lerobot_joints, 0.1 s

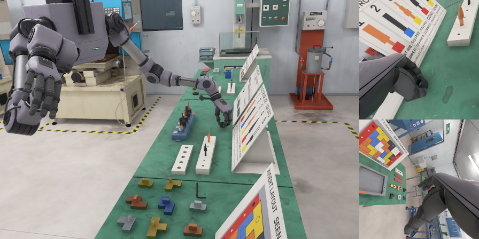R joints 25 32 122 -7 -104 -1, 483 -506 443, 2 -57 -82, 96 -23 19, 96, tips 15 -12 123, 26 105 124, 5 106 125, -16 106 122, -40 102 103. L joints 14 31 67 52 -53 -37, 520 483 31, 0 -1 -100, -95 30 -1, 25, tips 15 -25 124, 22 -65 126, 5 -65 125, -11 -40 59, -27 -38 54. Torso joints 613. Base. Camera 1120 -871 666, -51 78 -38, 85 53 -6
{"right_j1.pos": 25.1, "right_j2.pos": 32.1, "right_j3.pos": 122.0, "right_j4.pos": -6.6, "right_j5.pos": -103.8, "right_j6.pos": -1.5, "right_grip.pos": 100, "right_thumb_x.pos": 15.0, "right_thumb_y.pos": -12.0, "right_thumb_z.pos": 123.1, "right_index_x.pos": 25.9, "right_index_y.pos": 105.4, "right_index_z.pos": 124.4, "right_middle_x.pos": 5.0, "right_middle_y.pos": 106.2, "right_middle_z.pos": 125.3, "right_ring_x.pos": -16.1, "right_ring_y.pos": 106.2, "right_ring_z.pos": 121.7, "right_little_x.pos": -39.7, "right_little_y.pos": 102.0, "right_little_z.pos": 103.2, "left_j1.pos": 14.2, "left_j2.pos": 30.6, "left_j3.pos": 67.0, "left_j4.pos": 51.6, "left_j5.pos": -52.8, "left_j6.pos": -37.4, "left_grip.pos": 26, "left_thumb_x.pos": 15.1, "left_thumb_y.pos": -24.6, "left_thumb_z.pos": 124.4, "left_index_x.pos": 22.0, "left_index_y.pos": -64.7, "left_index_z.pos": 125.7, "left_middle_x.pos": 5.0, "left_middle_y.pos": -64.9, "left_middle_z.pos": 125.1, "left_ring_x.pos": -11.5, "left_ring_y.pos": -40.5, "left_ring_z.pos": 58.6, "left_little_x.pos": -27.2, "left_little_y.pos": -37.8, "left_little_z.pos": 53.8, "t1.pos": 613.0, "forward.pos": 0.0, "left.pos": 0.0, "turn_left.pos": 0.0}

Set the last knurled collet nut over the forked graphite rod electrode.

{"right_j1.pos": 25.1, "right_j2.pos": 32.1, "right_j3.pos": 122.0, "right_j4.pos": -6.6, "right_j5.pos": -103.8, "right_j6.pos": -1.5, "right_grip.pos": 100, "right_thumb_x.pos": 15.0, "right_thumb_y.pos": -11.9, "right_thumb_z.pos": 123.1, "right_index_x.pos": 25.9, "right_index_y.pos": 105.4, "right_index_z.pos": 124.4, "right_middle_x.pos": 5.0, "right_middle_y.pos": 106.2, "right_middle_z.pos": 125.3, "right_ring_x.pos": -16.1, "right_ring_y.pos": 106.2, "right_ring_z.pos": 121.8, "right_little_x.pos": -39.7, "right_little_y.pos": 102.0, "right_little_z.pos": 103.2, "left_j1.pos": 8.4, "left_j2.pos": 32.1, "left_j3.pos": 80.1, "left_j4.pos": 43.9, "left_j5.pos": -54.5, "left_j6.pos": -20.1, "left_grip.pos": 11, "left_thumb_x.pos": 16.1, "left_thumb_y.pos": -41.6, "left_thumb_z.pos": 120.4, "left_index_x.pos": 21.0, "left_index_y.pos": -55.7, "left_index_z.pos": 122.6, "left_middle_x.pos": 5.0, "left_middle_y.pos": -56.0, "left_middle_z.pos": 121.9, "left_ring_x.pos": -11.5, "left_ring_y.pos": -41.5, "left_ring_z.pos": 56.5, "left_little_x.pos": -27.2, "left_little_y.pos": -38.8, "left_little_z.pos": 52.3, "t1.pos": 613.1, "forward.pos": -0.1, "left.pos": -0.1, "turn_left.pos": 0.0}
